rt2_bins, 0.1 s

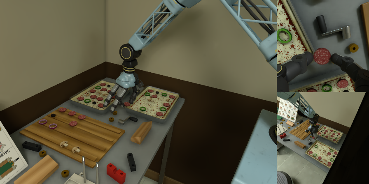R 758 -149 968, 1 2 -100, 20 98 2, 34, tips 0 -32 176, 30 113 166, 0 26 178, -30 113 166. Camera 175 573 1515, 51 -72 -46, -79 -61 8

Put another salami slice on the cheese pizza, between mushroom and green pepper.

0 124 110 127 128 128 128 222 128 128 128 128 128 128 128 128 128 128 128 128
